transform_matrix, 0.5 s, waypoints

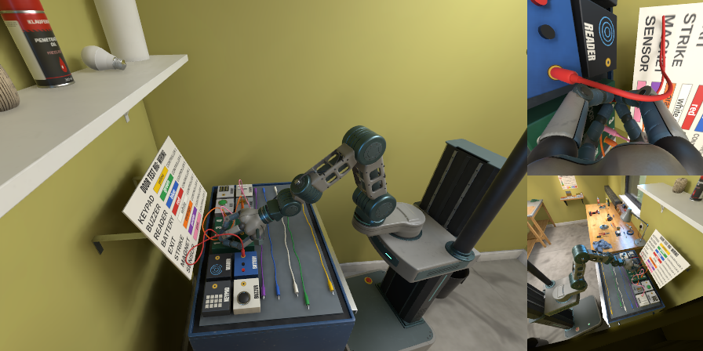R 776 -37 1032, 84 -13 -53, 27 -76 60, 10, tips 0 -16 156, 13 0 156, 0 13 157, -18 0 157. Base. Camera 771 561 1676, -19 -81 -55, -97 23 -1
matrix: 0.477 0.267 0.838 0.776 0.643 -0.755 -0.125 -0.037 0.599 0.598 -0.532 1.032; gripper: 0.010; thumb: 0.000 -0.016 0.156; index: 0.013 0.000 0.156; middle: 0.000 0.013 0.157; ring: -0.018 0.000 0.157
base: 0.000 0.000 0.000

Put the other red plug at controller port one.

matrix: 0.504 0.296 0.811 0.760 0.637 -0.761 -0.119 -0.035 0.583 0.577 -0.572 1.035; gripper: 0.000; index: -0.012 0.000 0.139; middle: 0.000 -0.013 0.140
